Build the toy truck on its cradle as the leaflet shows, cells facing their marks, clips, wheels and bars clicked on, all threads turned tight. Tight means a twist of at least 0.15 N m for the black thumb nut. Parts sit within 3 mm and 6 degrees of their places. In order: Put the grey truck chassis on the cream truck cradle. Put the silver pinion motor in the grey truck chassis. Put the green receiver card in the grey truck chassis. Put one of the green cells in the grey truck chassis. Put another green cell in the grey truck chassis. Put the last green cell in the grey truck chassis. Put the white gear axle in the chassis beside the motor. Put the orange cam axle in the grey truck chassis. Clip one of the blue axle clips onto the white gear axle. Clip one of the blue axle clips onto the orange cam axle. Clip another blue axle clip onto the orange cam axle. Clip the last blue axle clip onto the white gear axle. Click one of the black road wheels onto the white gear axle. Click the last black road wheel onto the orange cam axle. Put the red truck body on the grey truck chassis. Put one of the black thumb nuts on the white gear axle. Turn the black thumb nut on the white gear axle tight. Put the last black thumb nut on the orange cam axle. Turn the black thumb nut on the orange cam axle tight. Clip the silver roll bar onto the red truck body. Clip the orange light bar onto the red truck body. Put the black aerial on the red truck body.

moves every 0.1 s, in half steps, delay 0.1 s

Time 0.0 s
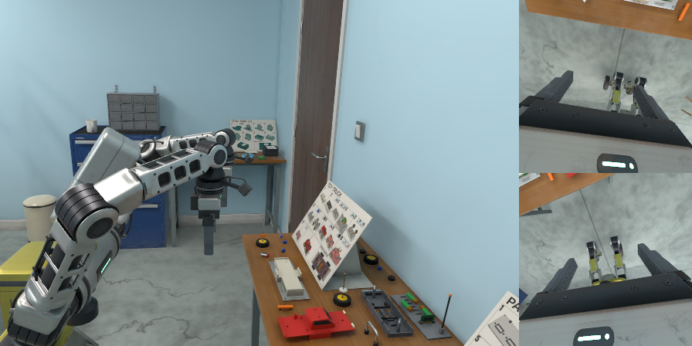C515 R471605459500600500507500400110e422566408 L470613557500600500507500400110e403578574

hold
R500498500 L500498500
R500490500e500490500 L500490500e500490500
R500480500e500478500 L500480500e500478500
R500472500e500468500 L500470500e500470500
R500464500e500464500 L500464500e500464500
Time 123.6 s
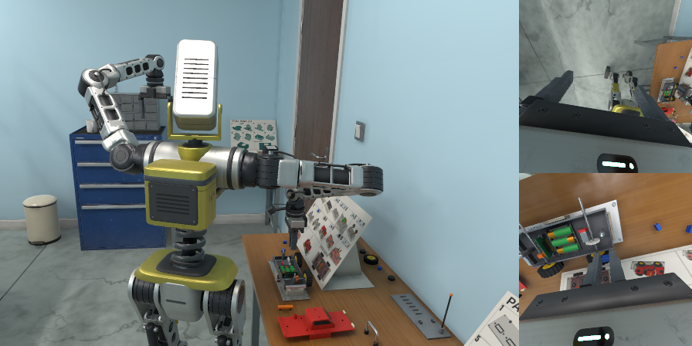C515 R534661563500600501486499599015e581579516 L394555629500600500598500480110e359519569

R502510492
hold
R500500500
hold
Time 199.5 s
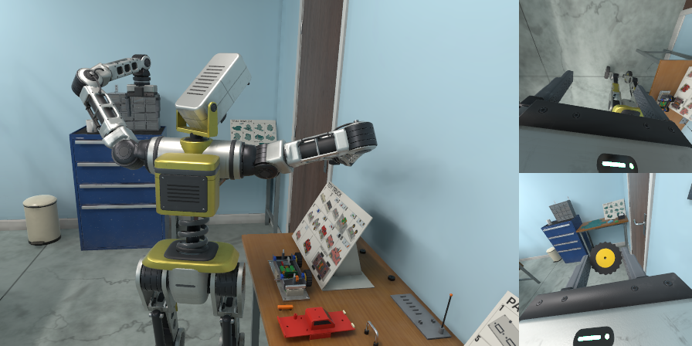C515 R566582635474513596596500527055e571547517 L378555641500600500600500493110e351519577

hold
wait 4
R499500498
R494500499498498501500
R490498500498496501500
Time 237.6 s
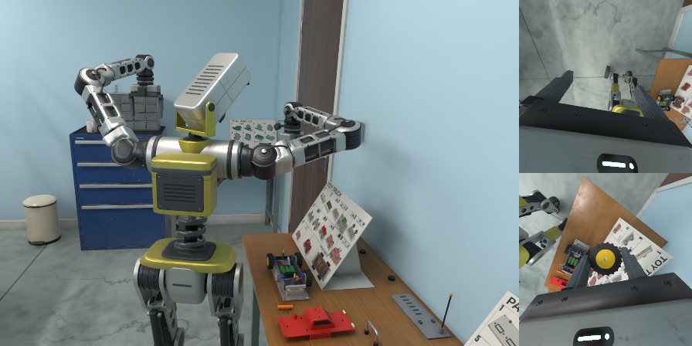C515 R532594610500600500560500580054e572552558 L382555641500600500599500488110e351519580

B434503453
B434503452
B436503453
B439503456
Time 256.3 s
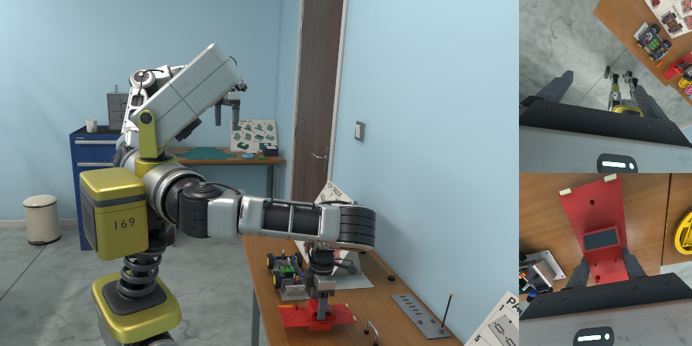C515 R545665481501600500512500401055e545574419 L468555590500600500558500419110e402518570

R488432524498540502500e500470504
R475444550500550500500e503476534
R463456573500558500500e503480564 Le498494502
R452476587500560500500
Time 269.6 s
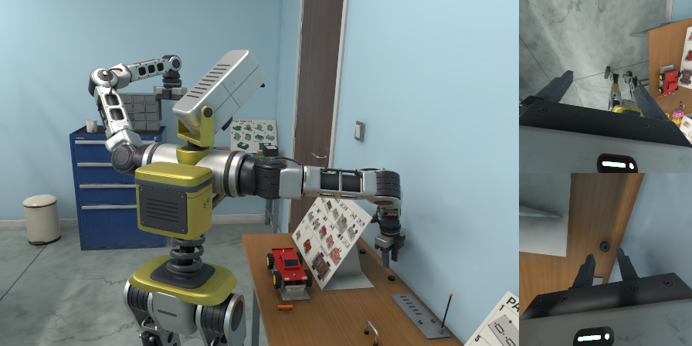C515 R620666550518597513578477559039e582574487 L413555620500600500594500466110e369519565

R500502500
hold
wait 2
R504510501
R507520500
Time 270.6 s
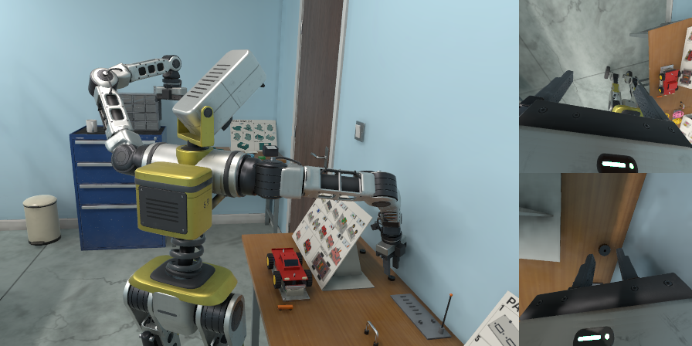C515 R622672550518597513578478558039e582578492 L413555620500600500594500466110e369519565

R503524500
R500518500
R500510500
hold
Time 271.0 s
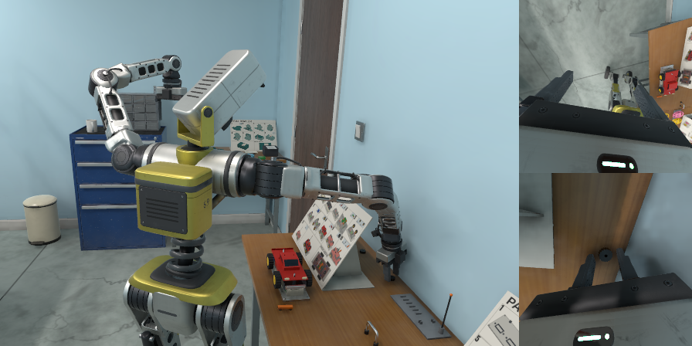C515 R623679550518598513579478558039e581581496 L413555620500600500594500466110e369519565

hold
R500500500500500500461
hold
hold
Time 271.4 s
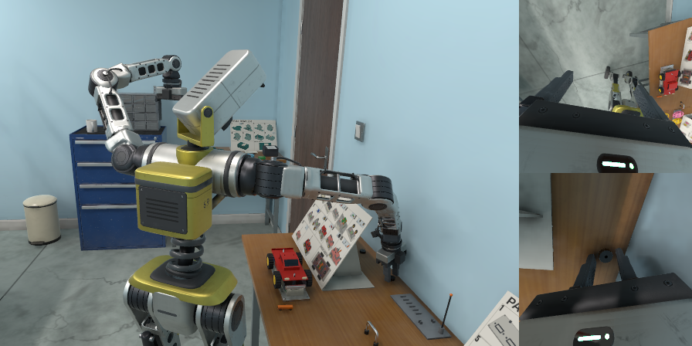C515 R623679550518598513579478558022e581581496 L413555620500600500594500466110e369519565

hold
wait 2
R498484499500498500500
R496464499
R493438500502494501500
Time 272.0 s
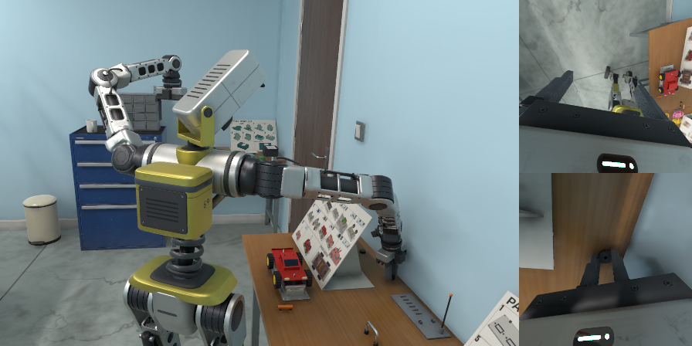C515 R623678550518598513578478558022e581580495 L413555620500600500594500466110e369519565

R487414498502490501500
R482400497500488500500
R481398496499486502500
R481396496499486502500
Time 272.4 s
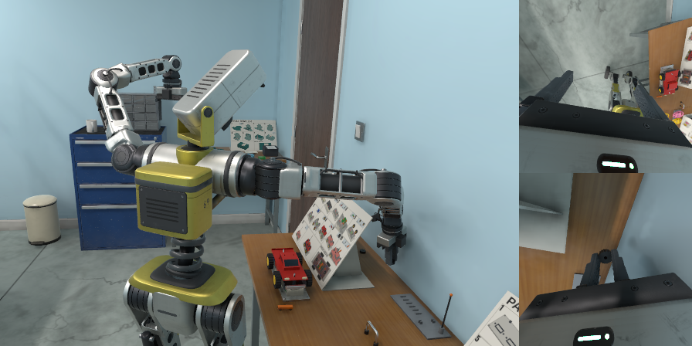C515 R620660550517597515574477563022e582574484 L413555620500600500594500466110e369519565

R482396497499486502500
R481396499499486502500
R480396498499486502500
R477396498499480502500
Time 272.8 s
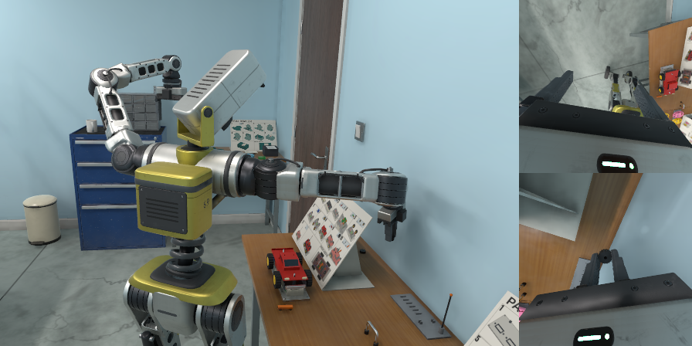C515 R616637549515598516567478571022e581571474 L413555620500600500594500466110e369519565

R473398500499470502500
R468404504499456502500
R462416505498444503500
R460438508498436503500
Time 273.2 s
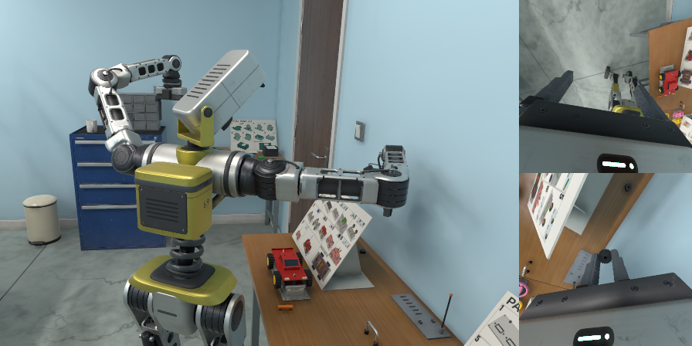C515 R611617549511598518553479582022e580570471 L413555620500600500594500466110e369519565

R461460509498432503500
R463480510498432503500
R466494510498432503500
R467500508498430503500
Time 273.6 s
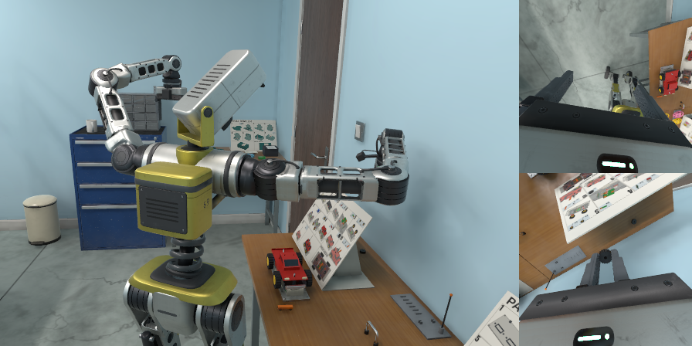C515 R601604550498598519502481598022e581568474 L413555620500600500594500466110e369519565

R467500508498430503500
R468500507496432502500e500488520
R468502507497432500500e502488521
R468500507497432500500e500488520
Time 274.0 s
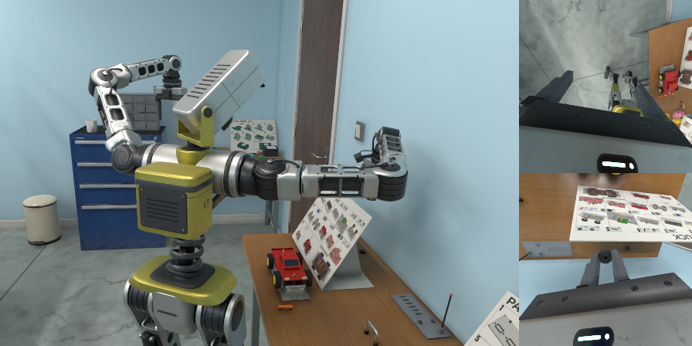C515 R594604552488598512452483586022e581566478 L413555620500600500594500466110e369519565

R466502505497430500500
R469500505497430500500
R469502505496432499500
R468502507497432498500
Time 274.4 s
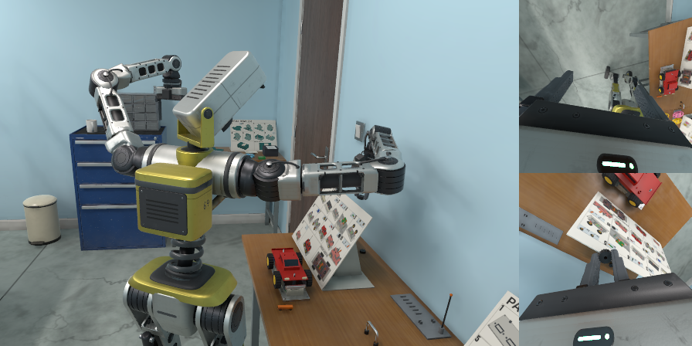C515 R588604553484599504418484555022e581564483 L413555620500600500594500466110e369519565

R467502508498432499500
R463502508498432499500
R460504508500432497500
R457502508500432497500
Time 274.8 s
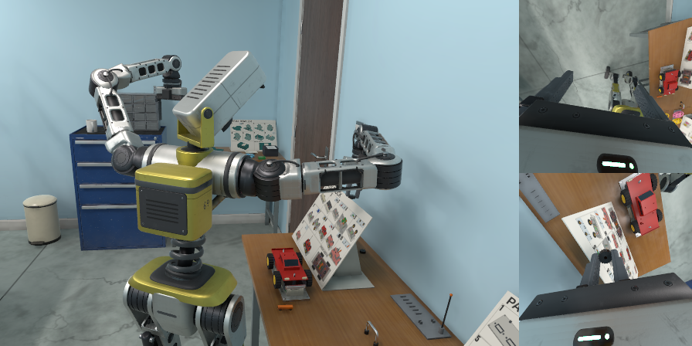C515 R579605555487599492401486500022e581563488 L413555620500600500594500466110e369519565

R453502508501432498500
R449506510503432500500e498490516
R445506512503432500500e498490516
R440506511503432500500e498492520
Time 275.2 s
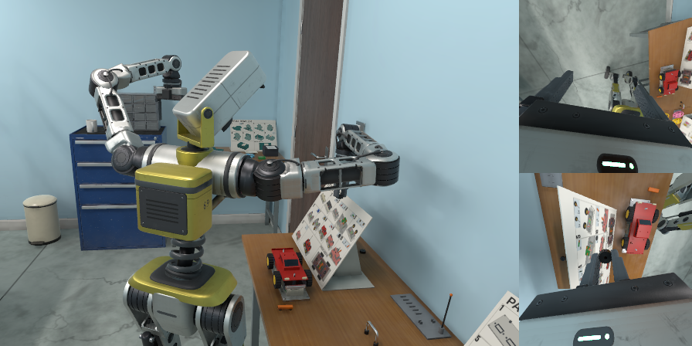C515 R569606557494599488415489449022e581562493 L413555620500600500594500466110e369519565

R435508512504434501500e496490522
R430508511506434502500e495492528
R425508512505432504500
R425508512504432505500
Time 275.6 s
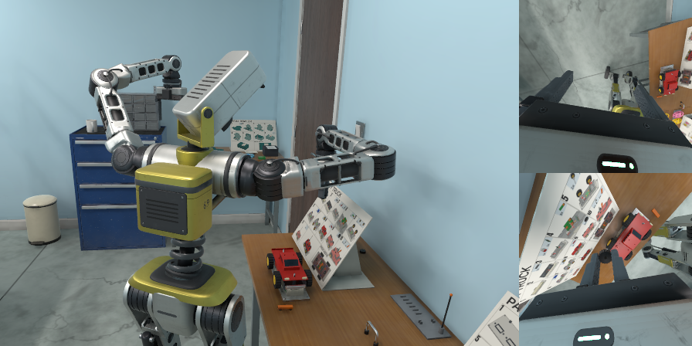C515 R554608559501599490452491413022e580560498 L413555620500600500594500466110e369519565

R426510513504434505500
R430514511504434505500
R439520510502432504500
R449526510502432504500e490500535
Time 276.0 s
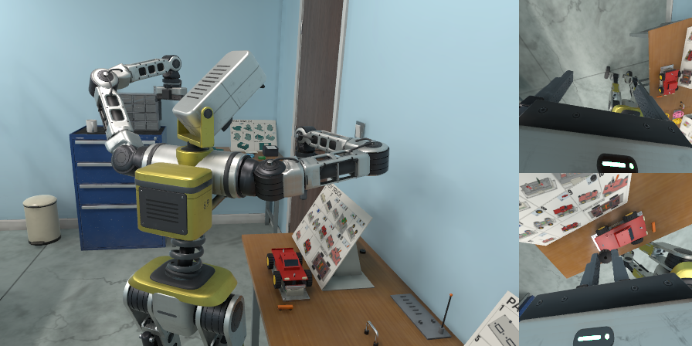C515 R540610562502600493496493400022e578559507 L413555620500600500594500466110e369519565

R457534508502434504500
R466542505503432502500
R474548506503432502500
R483552503500432503500
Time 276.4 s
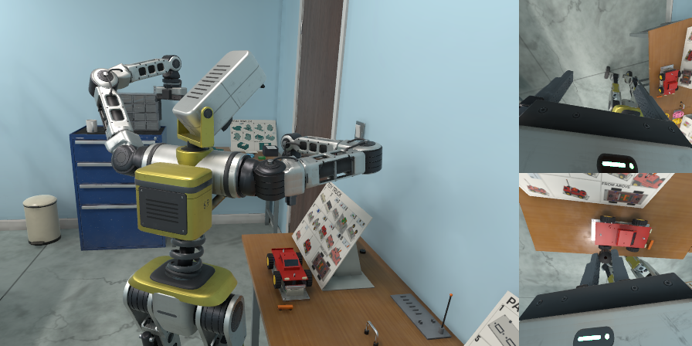C515 R528617564503600496553495415022e576561514 L413555620500600500594500466110e369519565

R492558501500432503500
R496564502503432502500e499520504
R499566502503432502500
R499564502500432503500
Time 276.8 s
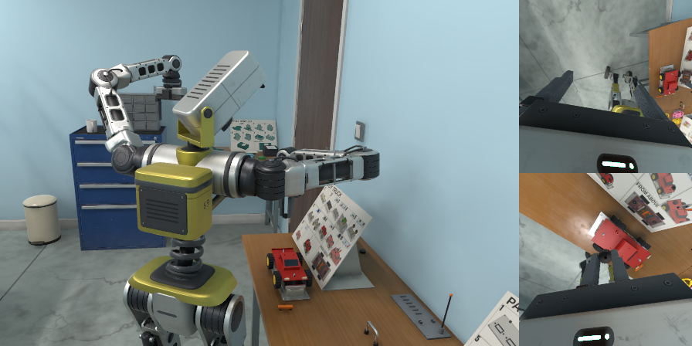C515 R525631564503600499588497453022e576566516 L413555620500600500594500466110e369519565

R500566500500432503500
R500566500502432501500
R500564500502434501500
R500556500500442503500
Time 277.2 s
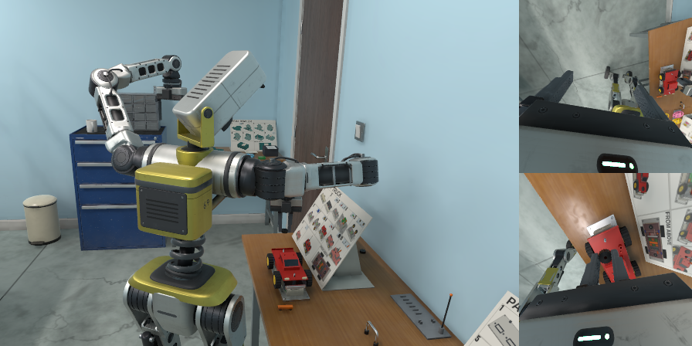C515 R525645564501600500600499504022e576573517 L413555620500600500594500466110e369519565

R500546500499452502500
R500532500500466500500
R500518500502480501500
R500508500500490500500
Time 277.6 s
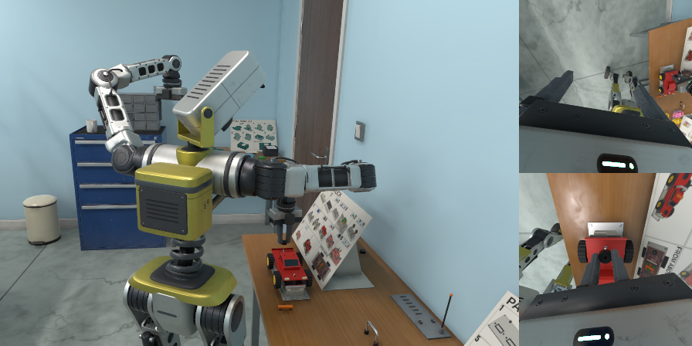C515 R525656564500600500592500540022e575577518 L413555620500600500594500466110e369519565

hold
hold
hold
hold
R502504501
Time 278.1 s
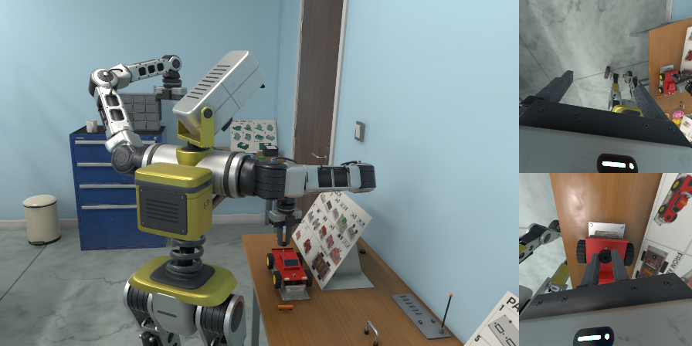C515 R525657564500600500590500544022e575577519 L413555620500600500594500466110e369519565

R502508501
R500512500
R500510500
hold
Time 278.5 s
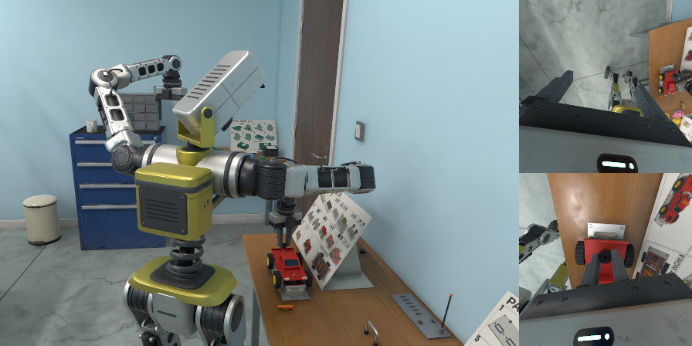C515 R525658565500600500590500544022e575578519 L413555620500600500594500466110e369519565

R501502498
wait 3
R500502500
R500506500
R500508500
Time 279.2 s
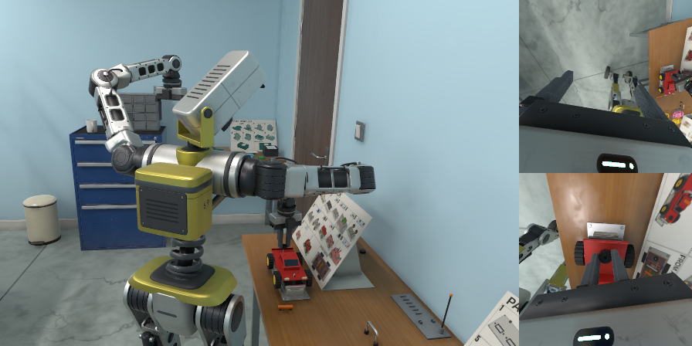C515 R525659564500600500590500544022e575579519 L413555620500600500594500466110e369519565

R500508500
R500510500
R500510500
R499506502
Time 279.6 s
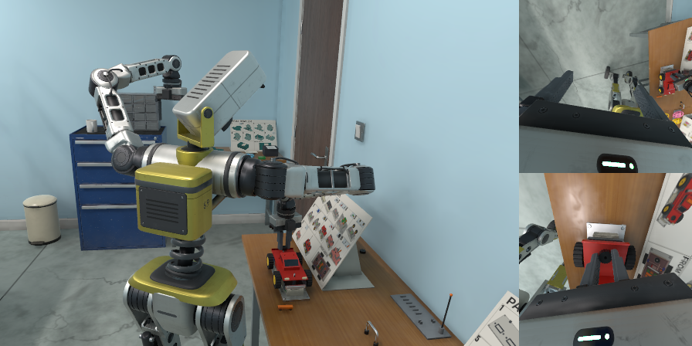C515 R525661564500600500590500544022e575580519 L413555620500600500594500466110e369519565

hold
R500502500
hold
hold
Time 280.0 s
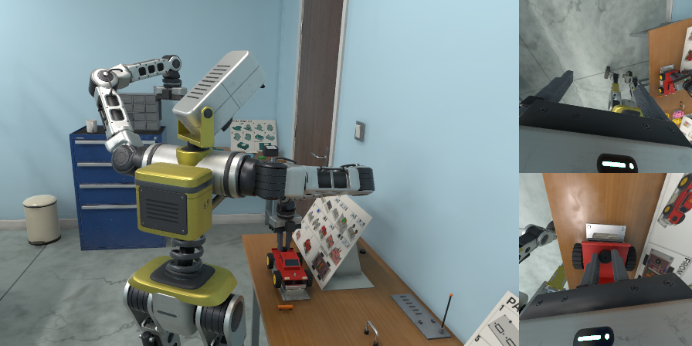C515 R525662564500600500590500544022e575580519 L413555620500600500594500466110e369519565

R500500500499546502500e501500498
R500500500499594502500
R500500500500610500500
R498500499502612501500
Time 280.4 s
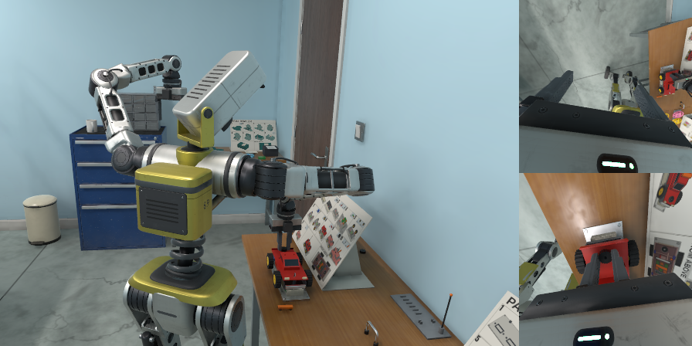C515 R525662564500600500599500510022e575581519 L413555620500600500594500466110e369519565

R500500500500612503500e502506494
R500500500500612503500
R500500500502612501500
R500500500502610501500
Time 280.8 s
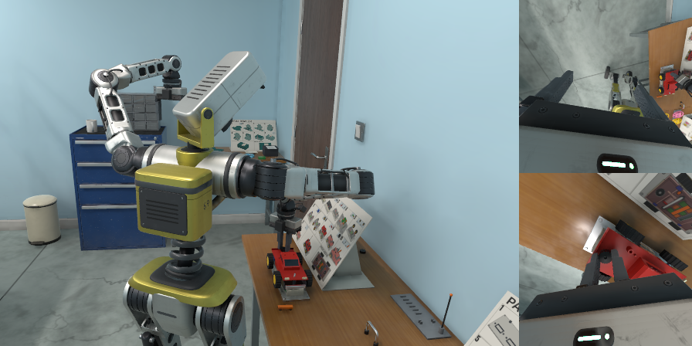C515 R525662564500600500580500440022e575583518 L413555620500600500594500466110e370519565

R500500500500610503500
R500500500502612501500
R500500500500612500500
R498500499500612500500e500506497
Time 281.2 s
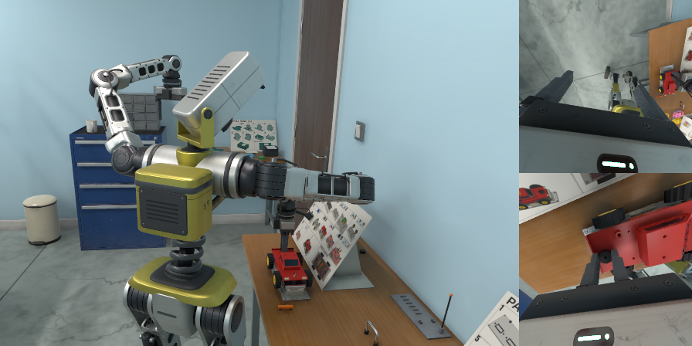C515 R525662564500600501496501400022e575586516 L413555620500600500594500466110e370519565

R500500500500612500500
R500500500500610500500
R500500500500610500500
R500500500500612500500
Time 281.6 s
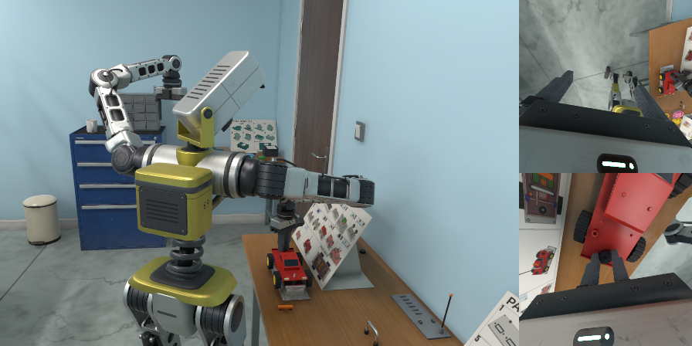C515 R525662564500600500429500429022e575589515 L413555620500600500594500466110e369519565

R500500500500612500500
R500500500500612500500
R500500500500612500500e498510496
R500500500500612500500
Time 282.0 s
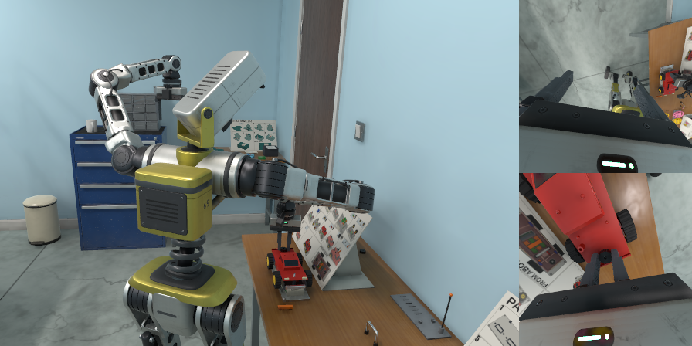C515 R525662564500600500402500518022e575592514 L413555620500600500594500466110e369519565

R500500500500612500500
R500500500500610500500
R500500500500610500500e498510496
R498502499500612500500
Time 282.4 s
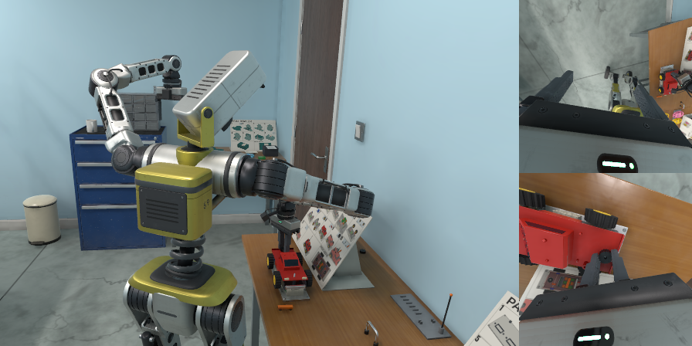C515 R525662564500600500449500586022e574595512 L413555620500600500594500466110e369519565

R498502499500612500500
R500502500500604500500
R500502500500564500500
hold
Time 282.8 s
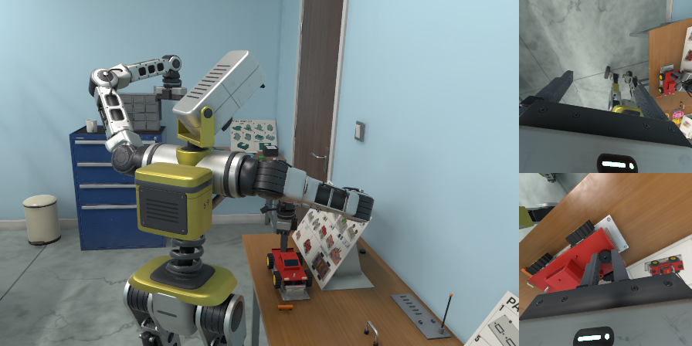C515 R525662564500600500529500596022e573598511 L413555620500600500594500466110e369519565

hold
R500500500500500500500
R500500500500494500510
R500502500500452500500e504488505
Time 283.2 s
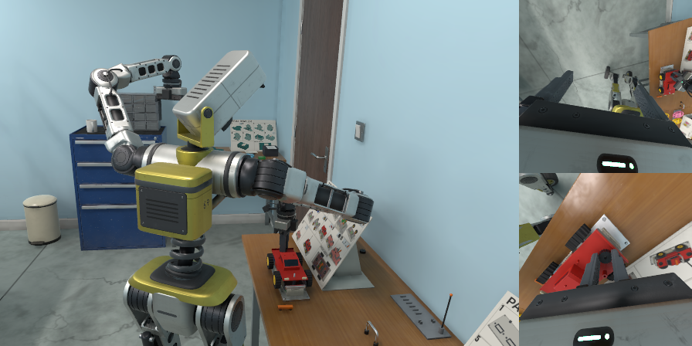C515 R525662564500600500538500593022e573599511 L413555620500600500594500466110e369519565

R500500500500406500500
R499498502502386501500
R499500502502384501500
R501500498500384500500
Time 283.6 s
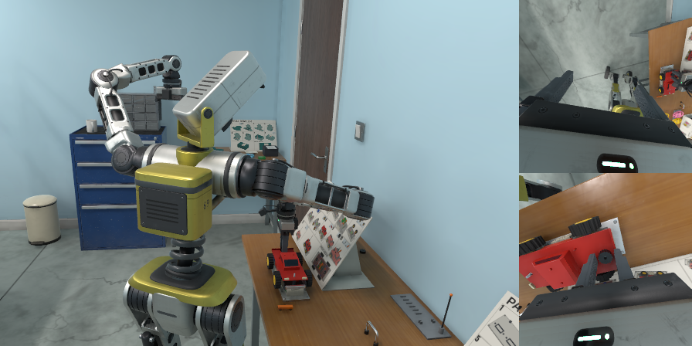C515 R525662565500600501480499598032e574596512 L413555620500600500594500466110e369519565

R500500500500384500500e503480510
R500500500500384500500
R502500501501384498500
R500500500500384500500
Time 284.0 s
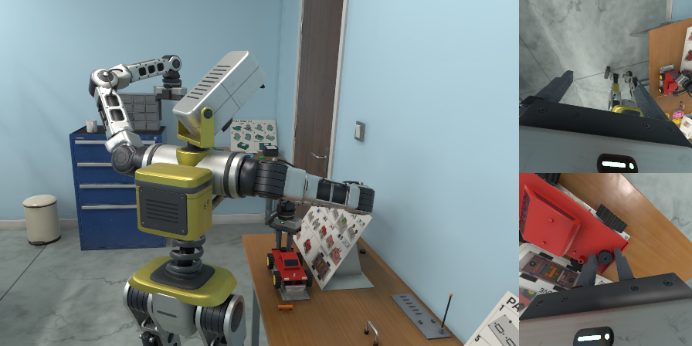C515 R525663564500600500411500546032e575592514 L413555620500600500594500466110e369519565

R498500499500384500500
R500500500500384500500e503482507
R500500500500384500500
R502498501500384500500
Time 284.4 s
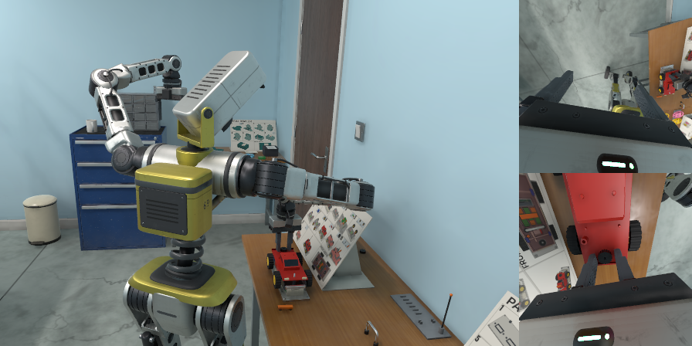C515 R525663564500600500408500460032e575590515 L413555620500600500594500466110e369519565

R500500500500384500500
R500500500500384500500
R500500500500384500500e500484507
R500500500500384500500
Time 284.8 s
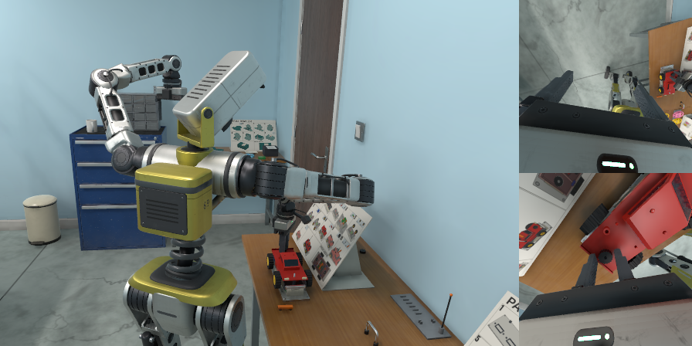C515 R525662564500600500474500403032e575587516 L413555620500600500594500466110e369519565

R500500500500384500500
R500500500500384500500
R499500502500384500500e500486507
R500500500500384500500
